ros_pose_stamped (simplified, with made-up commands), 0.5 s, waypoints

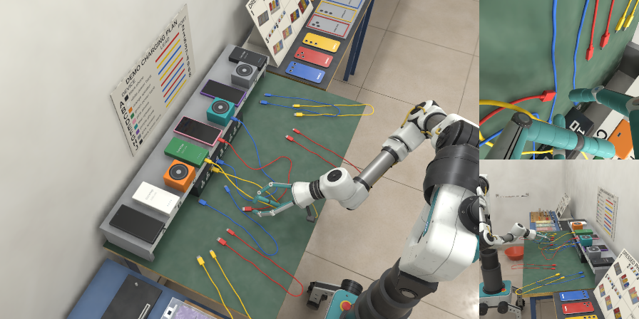R 491 -76 39, 76 36 -54, 49 24 84, 50, tips 0 53 154, 17 10 200, -17 10 199. Base. Camera 223 572 1385, 25 -49 -83, -90 -44 -1
pose: {position: {x: 0.4911, y: -0.0758, z: 0.0387}, orientation: {x: 0.466, y: 0.743, z: 0.406, w: 0.255}}
gripper: {position: 0.0495}
thumb: {thumb_x: 0.0000, thumb_y: 0.0535, thumb_z: 0.1540}
index: {index_x: 0.0173, index_y: 0.0100, index_z: 0.1996}
middle: {middle_x: -0.0174, middle_y: 0.0098, middle_z: 0.1994}
base: {forward: 0.0000, left: 0.0000, turn_left: 0.000}

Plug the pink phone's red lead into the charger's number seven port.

pose: {position: {x: 0.5117, y: -0.0766, z: 0.0119}, orientation: {x: 0.451, y: 0.753, z: 0.411, w: 0.245}}
gripper: {position: 0.0492}
index: {index_x: 0.0175, index_y: 0.0097, index_z: 0.1996}
middle: {middle_x: -0.0176, middle_y: 0.0096, middle_z: 0.1992}
base: {forward: 0.0000, left: -0.0001, turn_left: 0.000}
